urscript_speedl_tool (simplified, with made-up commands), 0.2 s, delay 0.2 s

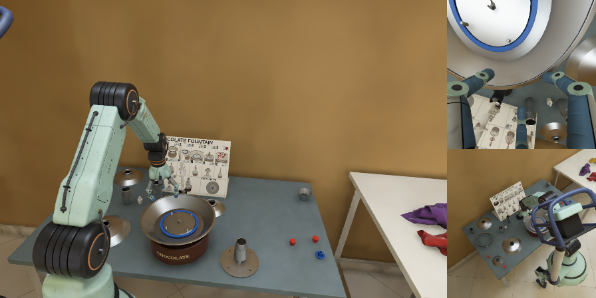R -234 738 970, 6 100 2, -96 5 28, 88, tips 0 -59 147, 41 24 147, -43 25 147. Base. Camera 913, 2 47 88, 100 -4 0

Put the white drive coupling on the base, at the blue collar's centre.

speedl(in_tool([-0.060, 0.119, 0.016, 0.05, 0.04, 0.18]), a=5)
rq_move(156)
set_thumb([0.000, 0.033, 0.000])
set_index([-0.034, -0.017, 0.000])
set_middle([0.032, -0.017, 0.000])
set_base([0.000, 0.000, 0.00])
